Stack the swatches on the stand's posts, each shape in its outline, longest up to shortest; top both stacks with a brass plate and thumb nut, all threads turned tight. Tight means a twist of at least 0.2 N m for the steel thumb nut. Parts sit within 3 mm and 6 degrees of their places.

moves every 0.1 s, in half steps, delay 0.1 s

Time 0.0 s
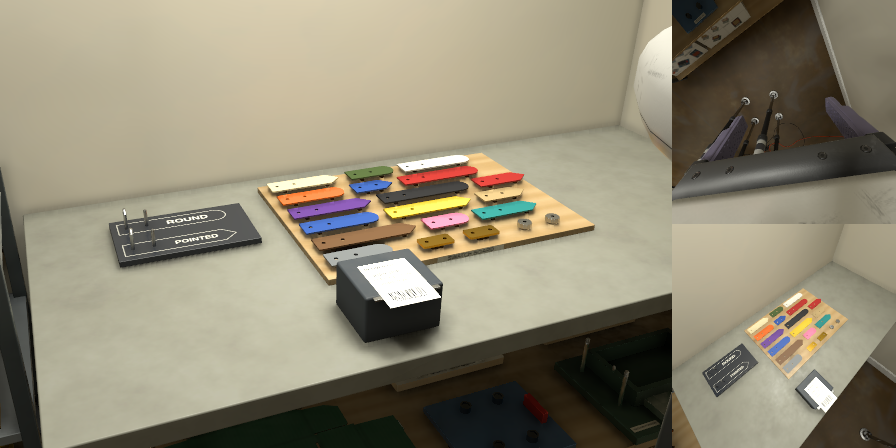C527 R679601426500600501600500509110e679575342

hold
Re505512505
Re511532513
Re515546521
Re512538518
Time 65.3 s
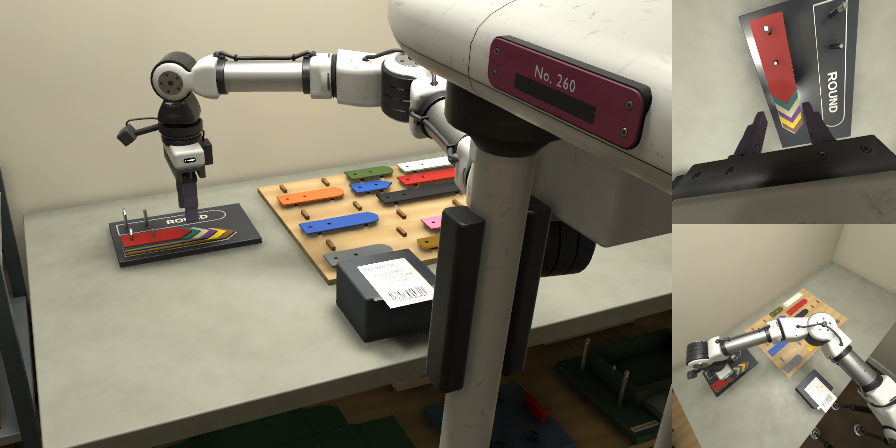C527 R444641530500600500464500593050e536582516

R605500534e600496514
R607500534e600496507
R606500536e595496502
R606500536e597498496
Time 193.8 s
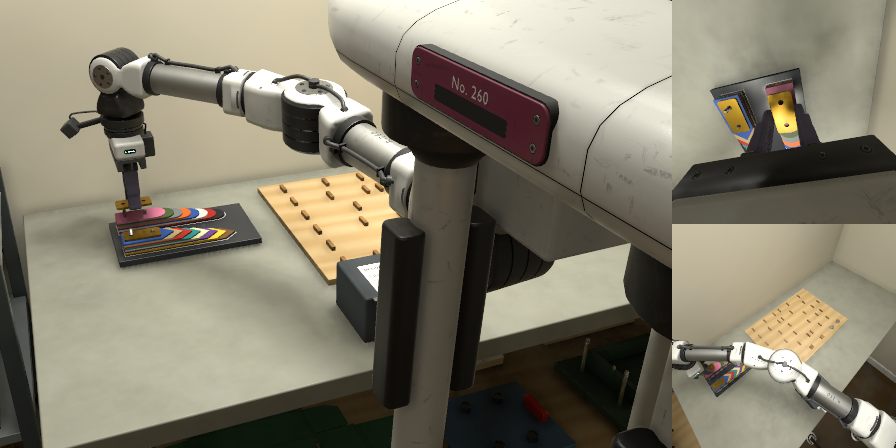C527 R412643540500600500464500593029e492589499

R500504500
R500508500
R500510500
R500510500
R500510500
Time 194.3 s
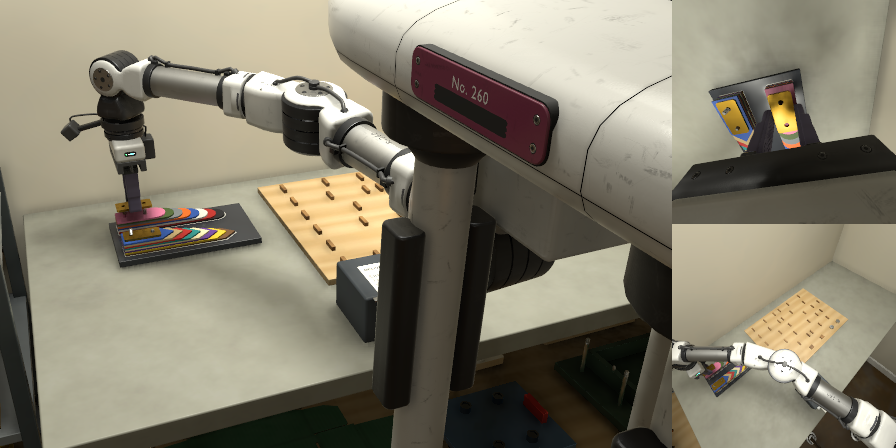C527 R412645540500600500464500593029e492590499

R500510500
R500508500
R500508500
R500510500
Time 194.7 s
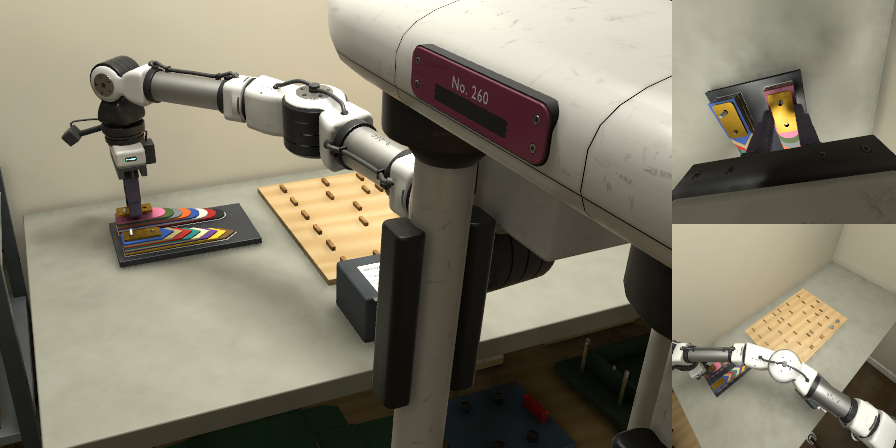C527 R412647540500600500464500593029e493591499

R500510500500502500513
R500506500
R500502500500500500500
hold
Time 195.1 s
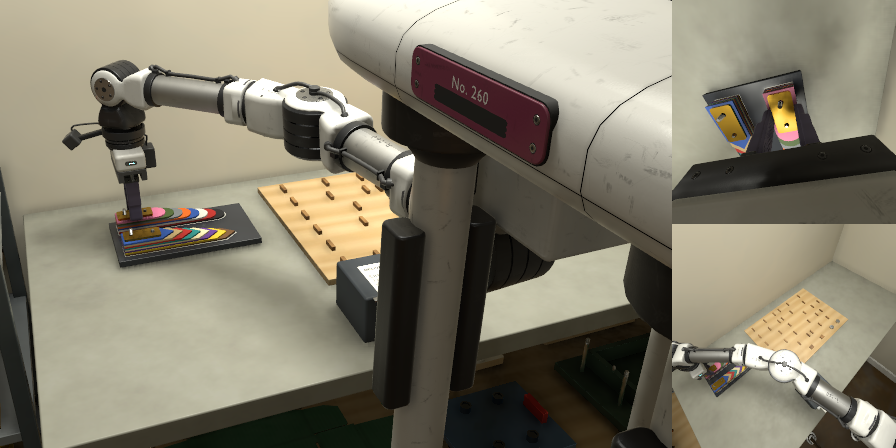C527 R412648540500600500464500593036e493592499

hold
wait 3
R502488501
R508474500500500500496
R531466500
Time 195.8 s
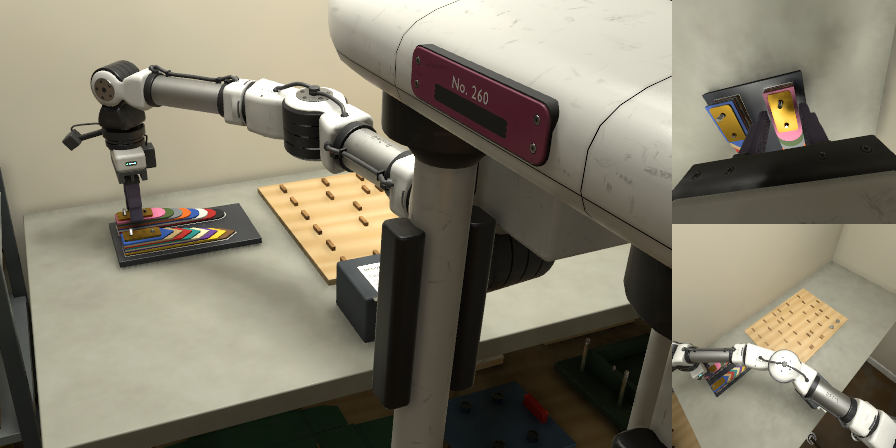C527 R413647540500600500464500593042e493591499

R560468502
R588480506e606480551
R607492505e619480548
R615500505e626488540
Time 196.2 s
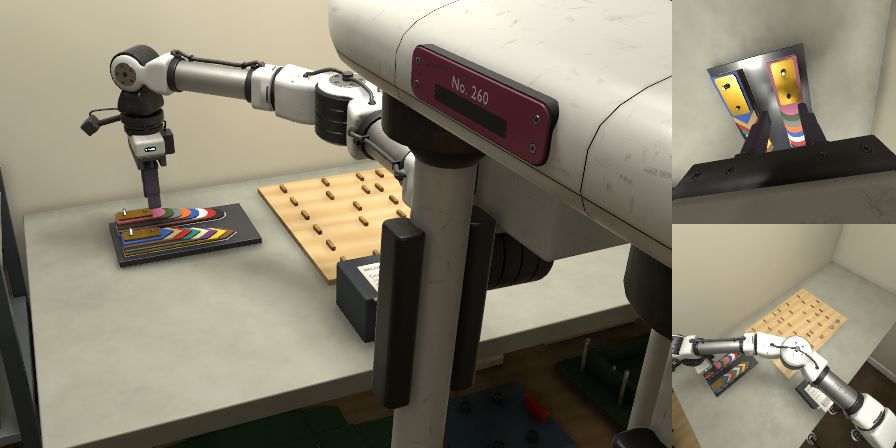C527 R426641541500600501464499593038e513587509

R617502504e625492529
R615502503
R615500503
R615500505e613496503
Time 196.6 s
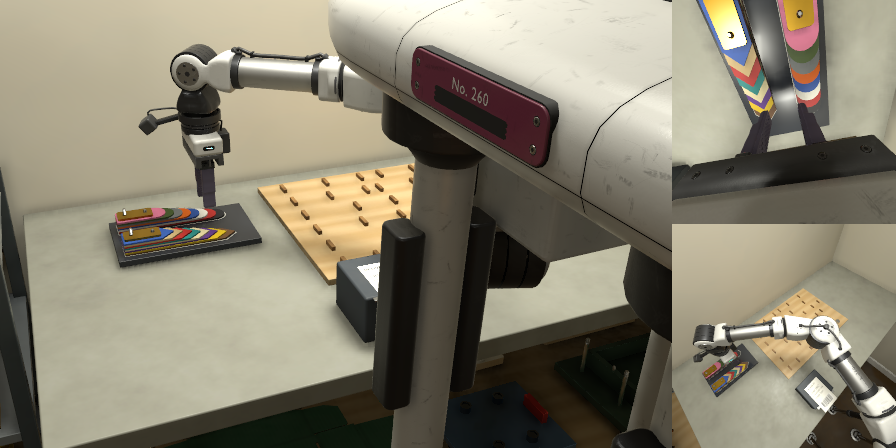C527 R450642542500600501464499593038e539586513

R617500506e611496496
R617500506e611496488
R615500503e607500482
R613500505498500499500e605498475
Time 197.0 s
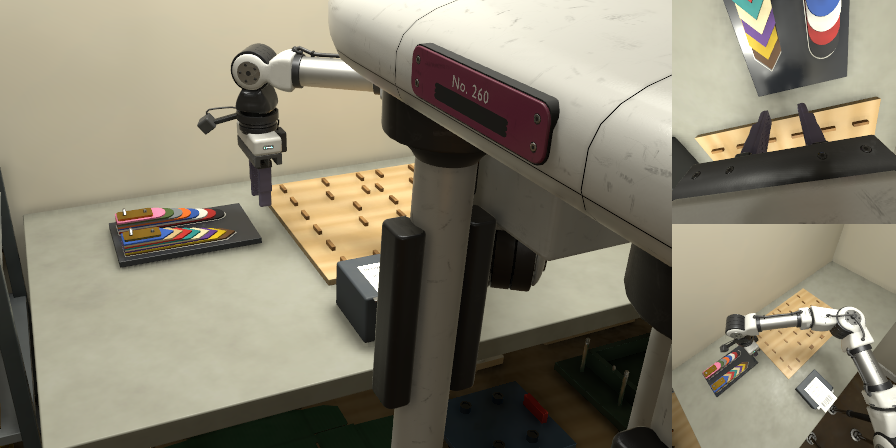C527 R474642543500600501464499593038e562585511

R613500505e597498471
R615500505e597500465
R615500505e592498459
R615500505e587500456
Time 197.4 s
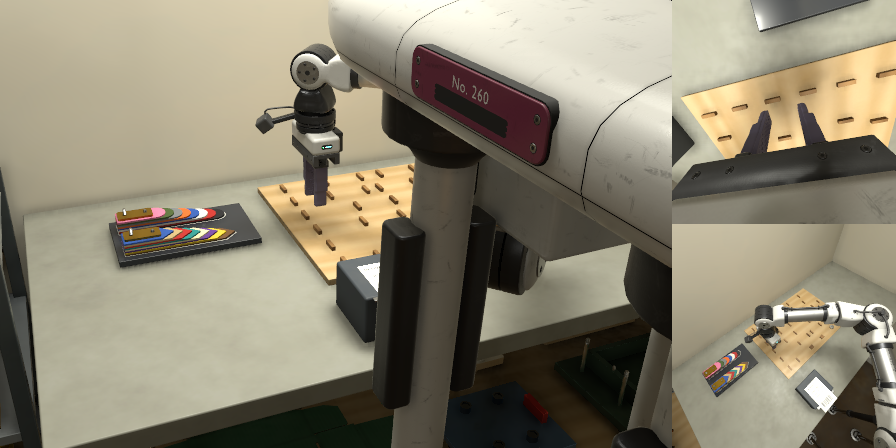C527 R497642544500600500464500593038e582585504

R613500505e584500451
R613498505e579502449
R613500505e573504448
R613500505e570506445
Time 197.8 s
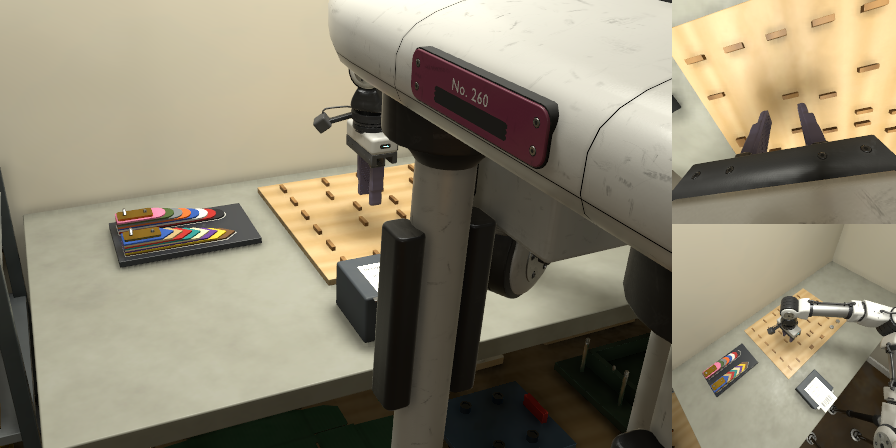C527 R521641545500600500464500593038e599585494

R615500505e564506443
R615500505e560504440
R613500505e554502440
R613500505500500500500e547506445
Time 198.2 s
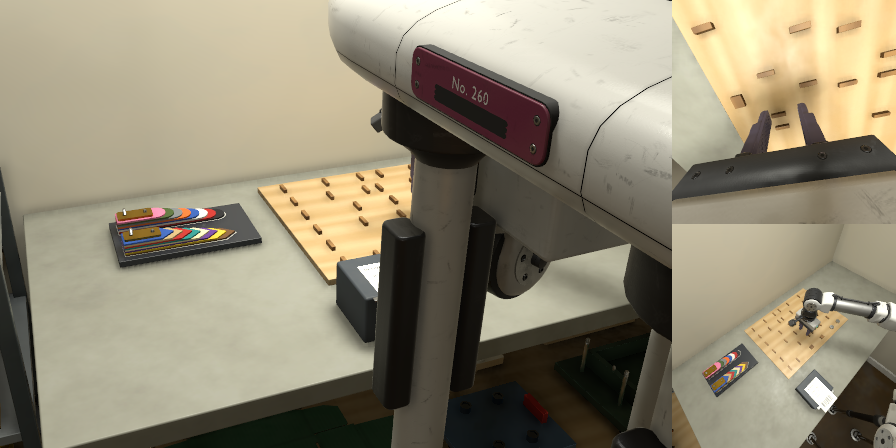C527 R545641546500600500464500593038e611586482

R613500505e542506445
R615500505e538504446
R615500505e533502449
R612502507e527504456
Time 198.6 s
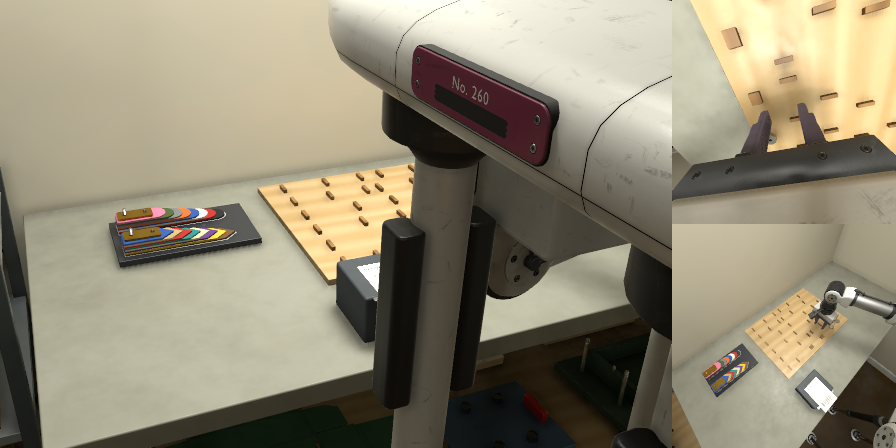C527 R569641547500600500464500593038e620588470

R610502506e524506459
R605506504e517504467
R595510504e513504475
R565516504
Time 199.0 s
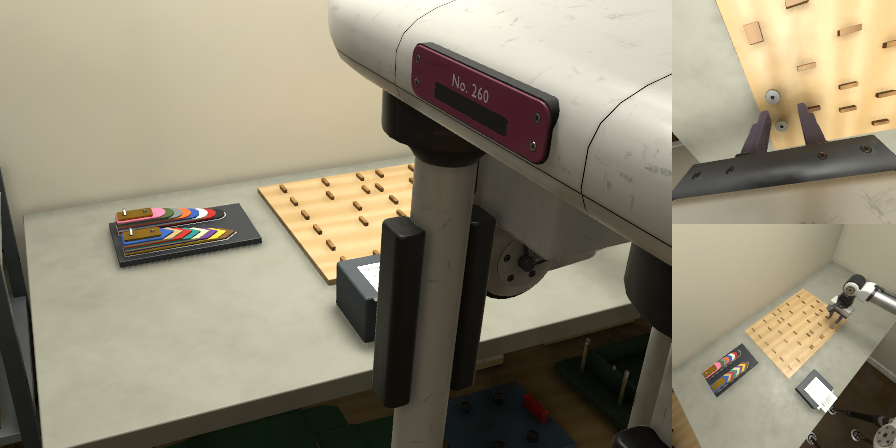C527 R591642548500600500464500593038e624589463

R535516501
R512514501
R504504501500500500500
hold
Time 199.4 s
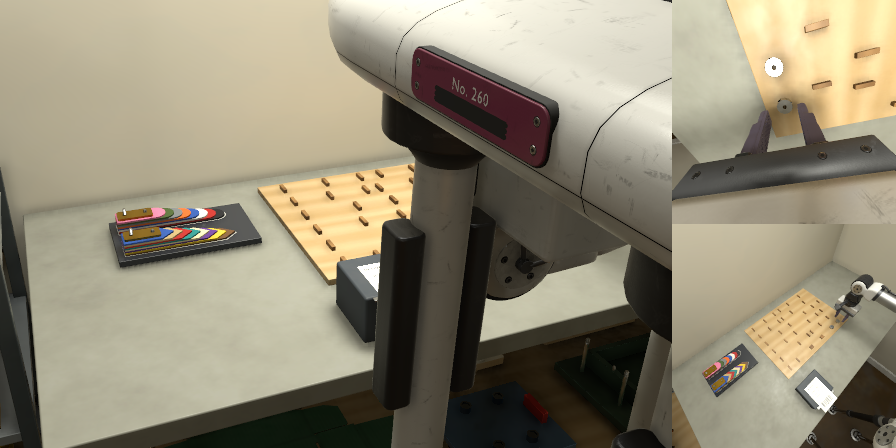C527 R598645548500600500464500593038e624590462

hold
R500514500
R502528501
R502538501
